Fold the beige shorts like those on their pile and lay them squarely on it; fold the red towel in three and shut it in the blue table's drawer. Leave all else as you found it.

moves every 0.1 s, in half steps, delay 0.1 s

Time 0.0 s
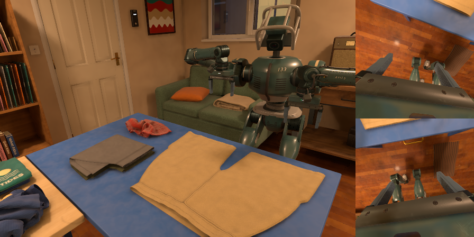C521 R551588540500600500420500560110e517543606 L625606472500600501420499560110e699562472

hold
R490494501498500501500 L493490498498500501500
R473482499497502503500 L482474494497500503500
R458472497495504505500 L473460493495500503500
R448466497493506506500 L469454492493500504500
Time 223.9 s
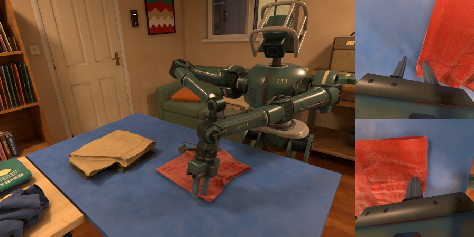C521 R534633470500600499565501576000e497548530 L509632396482597481567526570040e586574438

R495474505 L514456515503500497487
R493476506500502500500 L521466517503500497500
R491482506500502500500e502486514 L525474524505502497493e535462462
R487486512500504500500 L536480534505502495500
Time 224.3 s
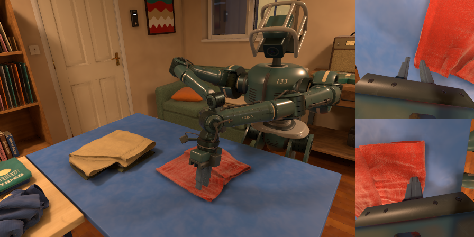C521 R534628472500600500566500575000e497547532 L512623399485597484567523570026e592567431

R480486518 L547482544507502494493
R475490523500502500500 L553486554507504494500
R475492523500504500500 L559488561506504492496e551464466
R479496522 L560492565506504492500
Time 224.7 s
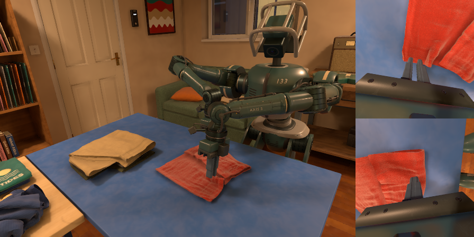C521 R530625475500600500568500574000e496545538 L521619408488598488570517570012e603559421

R482500519 L560494563508504492495
R485502514501502502500 L557502561508506492500
R487504514 L553506561508508492500
R489506513500502500500 L549512560506508492500e526494487
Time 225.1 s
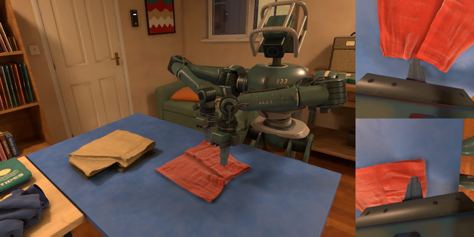C521 R525624479500600500569501572000e494546544 L534618422493599493573510568000e612554416

R490508511 L548520558506508492500e518494491
R495510505 L539524548506508492500
R498512501502502499500 L528526536507506494500
R500516500 L518528522505504495500
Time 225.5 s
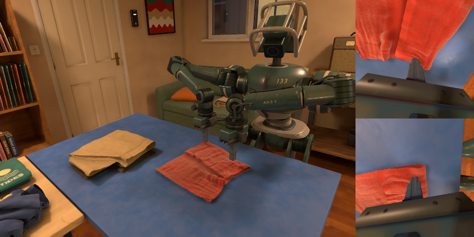C521 R524626482500600499570501572000e494547547 L544621434498600497577503564000e616553414

R500520500500500500500 L509530512503504497500
R500520500 L504532507
R500520500 L503534503500502500500
R500520500 L501532502500502500500
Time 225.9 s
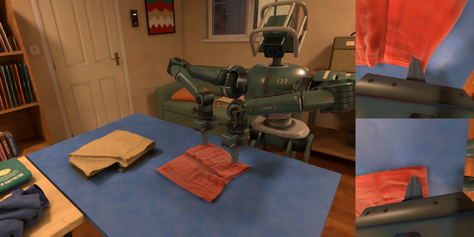C521 R524630482500600500570500571000e493549545 L547628438500600500579500562000e616557413

R500520500 L501530504
L505518505
R498506501 L510506508500498500500e504494499
L515506509500496500500e506492498
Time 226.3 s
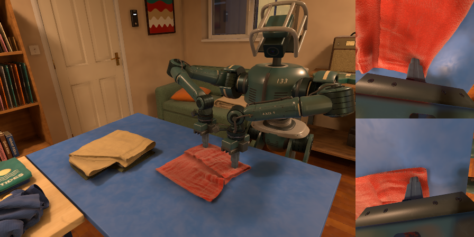C521 R524633482500600500570500571000e493550544 L547633438500600500579500561000e615560412

L517506510502494499500
L520508511501494498500
R501506502 L520508513499494498500
L522506515499494498500
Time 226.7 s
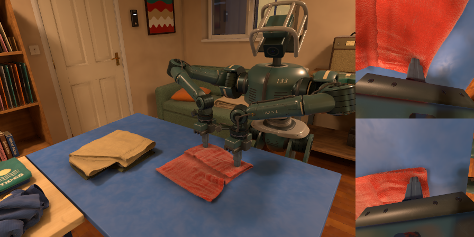C521 R524633482500600500570500571000e493550545 L550633440499600500577501564000e617558412

L524506514501494498500
R501508504 L523508517501494498500
L522508519499492498500
R502506506 L522508519500492500500
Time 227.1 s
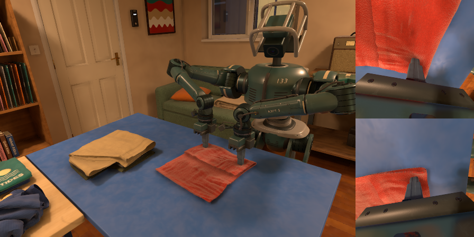C521 R524633482500600499570501571000e493550545 L555633443500600500574501567000e619557411

R502508508 L522508519502494499500
R504508509 L522508521501494498500
R505508511 L523508523e501492502
R508508514502498499500 L521508524501498498500
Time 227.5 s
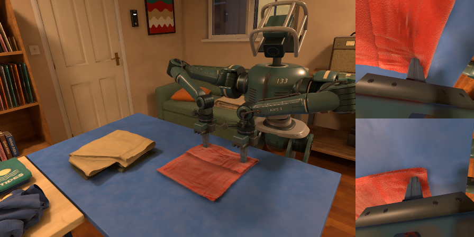C521 R524633482500600499570501571000e493550545 L559633447499600500570501571000e621557410

R508508516 L520508522501498498500
R511508520502498499500e502494506 L518508522
R512508522 L518508522501498498500
R514508523502498499500 L518508522
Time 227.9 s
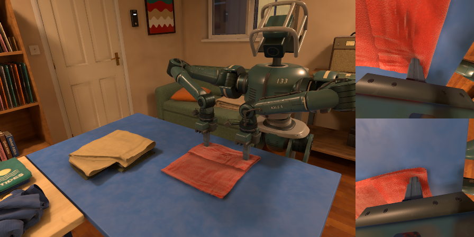C521 R525633484499600499569501572000e493549547 L562633451499600500569501572000e621555411

R514508523 L518508520
R514508523 L515508519500498500500
R514508523501498498500 L515508519
R514508521 L513508517
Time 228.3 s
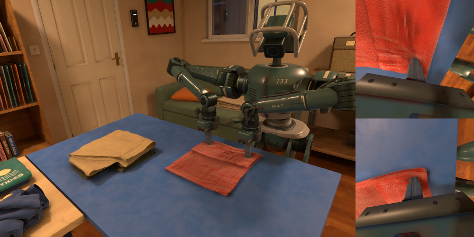C521 R528633489499600499569501573000e493549549 L565633456499600499568501573000e621554411

R511508518 L512508513501500498500
R507508513 L509508510
R502508508504500499500
R502508506
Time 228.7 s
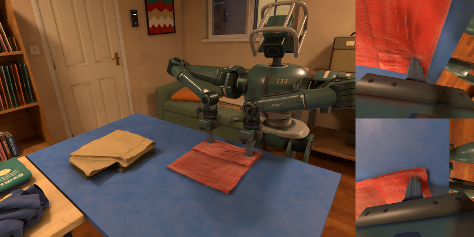C521 R530633492500600498568501573000e492549551 L567633458499600499568501573000e621554411

L502508501
R501506504 L502506501
R501494504 L502494501
R501480502 L500480500
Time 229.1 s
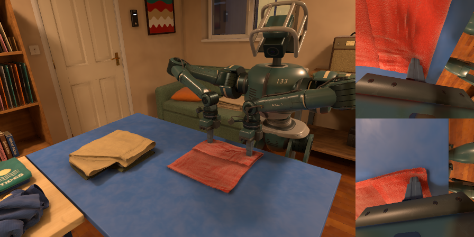C521 R530633492500600500568500573000e493549551 L567632458499600500568501573000e621554411

R498468499 L499468496
R494464493500500500513 L496464493500498500513e509476504
R488466485500498500500 L488466487
R479468476500498500522 L481468476500498500522
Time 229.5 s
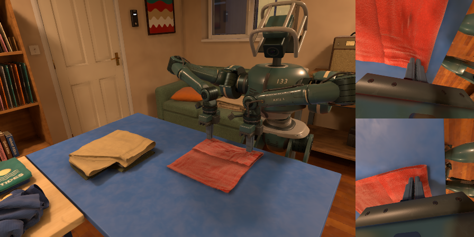C521 R529626491500600500568500573009e493547552 L567626457500600500568500574008e622551412

R465468460500498500500e505486486 L470470458
R453472446500496500516e506488476 L461472444500498500516
R444476436e504494468 L452476434500496500500
R439482431500498500500e504502460 L448482429
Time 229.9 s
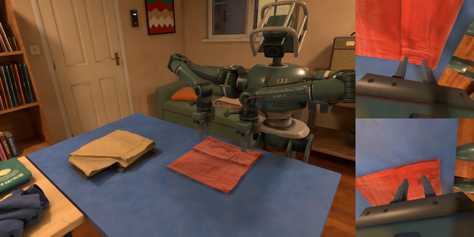C521 R522620483500600500566500575035e494545550 L561620449500600500567500575034e624549411

R442488435500498500500e503504458 L451490432500498500500
R447496441500498500500e503508458 L455498439500498500500
R452500442498498501500e505508457 L458500443
R452502444 L461502444500498500500
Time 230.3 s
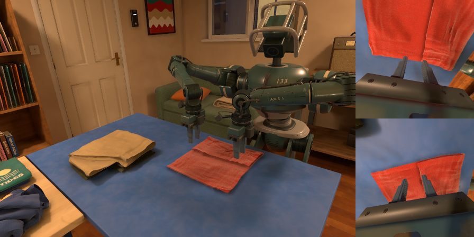C521 R510617469501600501565499576038e495545541 L550617435500600500565500576037e621551412

R455502448499498502500 L461504446
R458504449 L462504450498498501500
R461508452 L465508453
R462510456500498500500 L467510455
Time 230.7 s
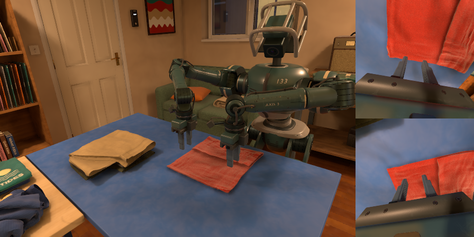C521 R499618456500600500564500577038e497548531 L541618421500600500564500577037e616555414

R465510460 L470512458500498500500e474512513
R469512463 L471512462e475510515
R472514466 L475512467
R476514471498498501500 L478514473
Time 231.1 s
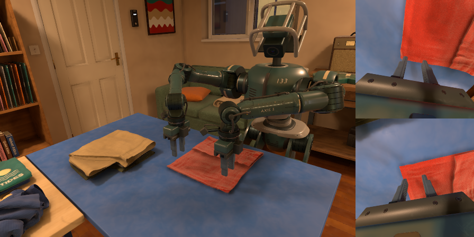C521 R492620448500600501564499577038e499552522 L535620413501600500563499577037e610558416

R487508483 L487508483
hold
hold
hold
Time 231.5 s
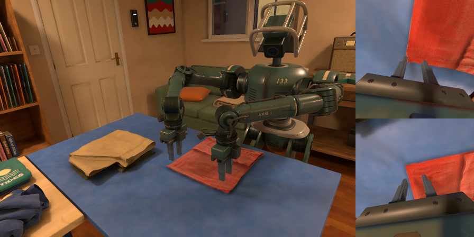C521 R490622444500600500563500578038e500555518 L533622410501600500563500577037e606561418

R499518502 L497516497
R499534502 L494534493
R499540502 L495540495
R500534500 L499536498
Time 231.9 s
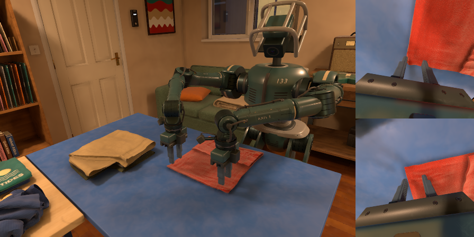C521 R489627445500600500563500578038e500557518 L532627409500600500563500577037e606563418

R500528500 L500528500
R500524500 L500524500
R500518500 L500516500
R500512500 L500512500
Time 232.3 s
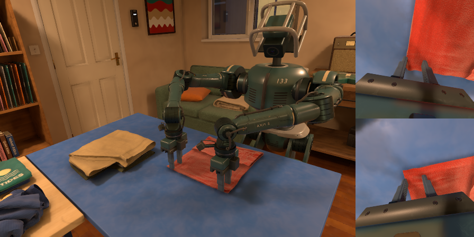C521 R489633445500600500563500578038e499560517 L532633409501600500563500577037e605566418

R500508500 L500510500
R500508500 L500510500
hold
hold
R502506501500500500494 L502508501500500500494
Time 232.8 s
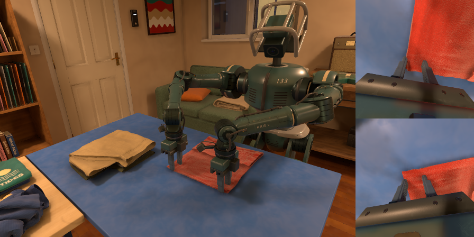C521 R489634445500600500563500578038e499561517 L532634409500600500563500577037e605567418

R503506503500500500490 L503508503500500500490
R503506505 L505508505500500500490
R503506505502500499492 L505508505500500500491
R504506507 L505508505
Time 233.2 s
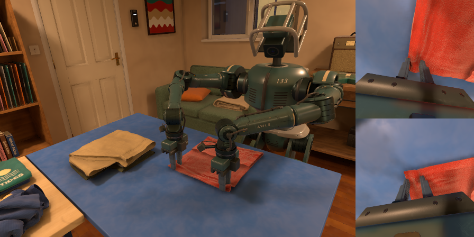C521 R490634445500600499563501578028e499560518 L532634409500600500563500577025e606567417

R503506505500500500494 L505508503502500499494e506492498
R503506505 L505508505e502492499
R503506505500500500493 L505508505499500498493e504498499
R504506507502502499493e501492504 L508508506499500498493e505504495
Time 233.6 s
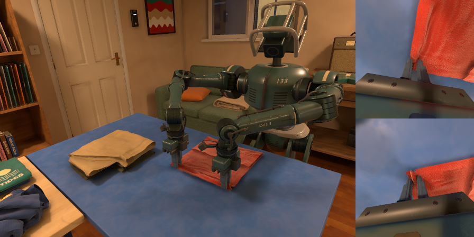C521 R491634446500600499563501578014e498560519 L533634410499600500563500577013e607565417

R502506508 L507508504e507506494
R504506507 L505510505e505504497
R504506507 L505508505e504498499
L505508505502500499490
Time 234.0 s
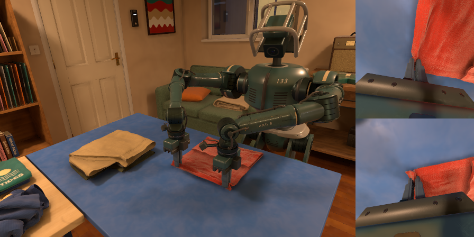C521 R492634447500600500563500577006e498559520 L534634411500600500563501577005e608566416

hold
hold
hold
R501494504 L502498501
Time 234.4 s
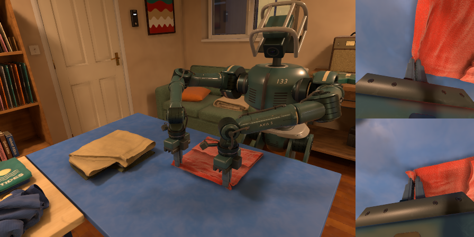C521 R492634448500600499563500577006e498559520 L534634412499600500563501577004e608565416

R504482507 L505486505499500498500
R506472507 L506474507
R506466507 L506466507
R508466508 L506466509
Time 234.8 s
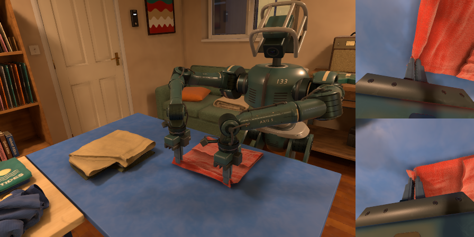C521 R493631449500600500563500577006e498557521 L535631413500600500563500577004e609563416

R509466512 L507466511
R512464513498502501500 L510464514
R515464517 L515462517498500501500
R516462521499500502500 L518460520
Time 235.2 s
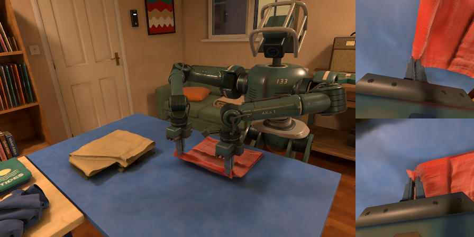C521 R495622451500600499564501577006e498552525 L537622416500600500563500577004e611559415

R519462524 L521462524498500501500e522468496
R522466527499500502500 L522466527499500502500e524468496
R525470531 L524472529499500502500
R527476532497500503500 L527476532497500503500
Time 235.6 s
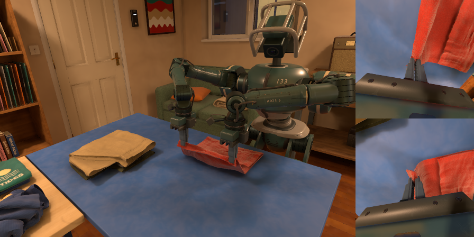C521 R499615456498600498564503577006e497547531 L541615420498600498563503577004e616553414

R528482534497500503500 L529480534495500503500
R531484539495500503500e499480542 L531484537
R533486541495500503500 L533488539497500503500
R533492541497500503500 L533492541495500503500
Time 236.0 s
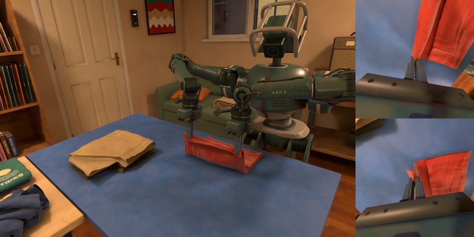C521 R505610464496600495564507577006e496543540 L547610428496600495564506577004e622548413

R532496541497500503500 L533494541495500503500e521478501
R531504539495500505500 L533502539495500503500
R531510539493500506500 L533510539493500506500
R531518537493500506500 L531518537493500506500
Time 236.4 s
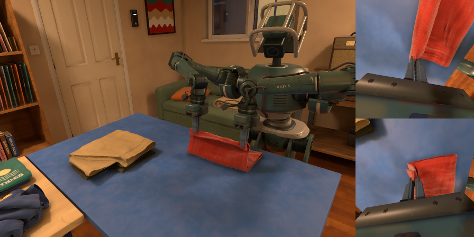C521 R513609474492599490563513576006e496541549 L555609438492599491563512576004e626544412

R528522536495500505500 L530520536493500506500
R527524532495500503500 L527524532493500506500
R524526529495500503500e499502519 L524526529493500506500
R522528527495500505500 L521530525493500504500
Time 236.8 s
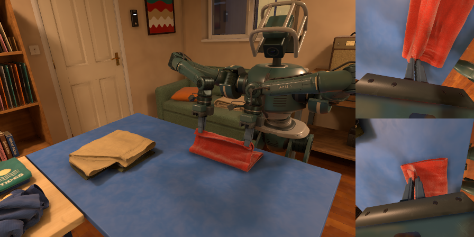C521 R519614481488598485563519576005e495543555 L561614446488598486563519576004e628543412

R519530524493500506500 L520530522495500503500
R516534521493500506500 L518532520495500505500e491498504
R513534519495500505500 L515532519495500505500
R512532515497500503500 L512530515495500503500
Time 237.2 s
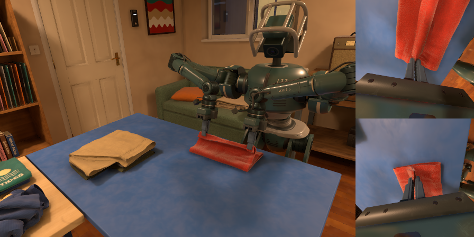C521 R523620486484597481562525575005e494544558 L565620450485597482562524575004e627543413

R510530514497500503500 L512530513495500503500
R507528513497500503500 L509528510
R506524509497500503500 L506524509497500503500
R503514505 L503514505
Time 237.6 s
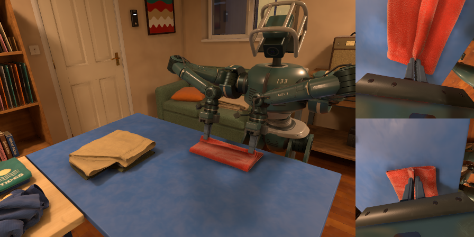C521 R526627489482596478561528574005e493547557 L567627453482596479561528574004e624545413

hold
hold
hold
R503504503499500502500 L503504503498500501500
R506508507 L506508507497500503500
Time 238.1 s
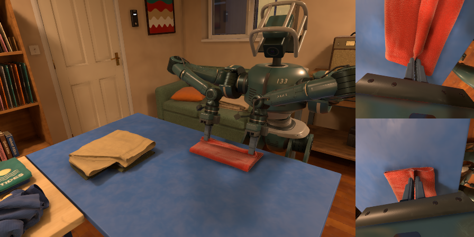C521 R526628490482596477561529574005e493548557 L568628454482596478561529574004e622546413

R506510509499500502500e494516502 L508508508495500503500
R504508507497500503509e495520503 L508506508497500503510
R504504507498500501500e497512505 L506502509
R504498507503500497518e499506504 L506500507501500498519
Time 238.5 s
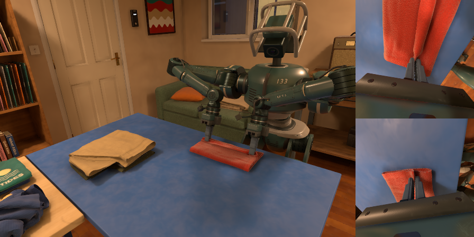C521 R527630491480595475560532573008e492550557 L569630456480595476560532573007e621546414

R506496509507500494500e501500504 L504496507507500494500
R507494511509500494511 L504494509510500491511
R506488509512500491500 L506488507512500491500
R503482505513500488500 L503484505513500488500
